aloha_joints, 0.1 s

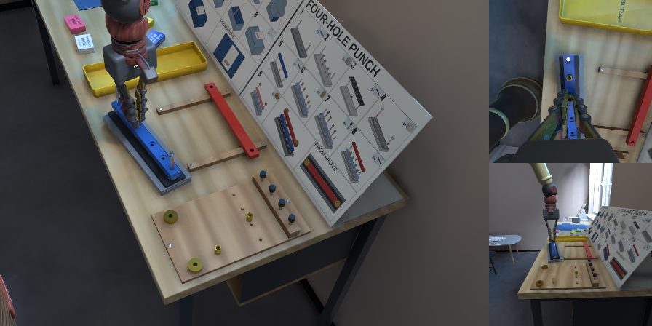R joints -36 46 37 70 0 27 -60, 536 363 78, 0 0 -100, 99 10 0, 9. Torso joints 404. Camera 264 -408 869, 39 52 -76, 85 -51 9
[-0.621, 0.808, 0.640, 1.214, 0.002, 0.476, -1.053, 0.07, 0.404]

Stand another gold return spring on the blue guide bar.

[-0.622, 0.817, 0.642, 1.208, 0.002, 0.470, -1.052, 0.00, 0.404]
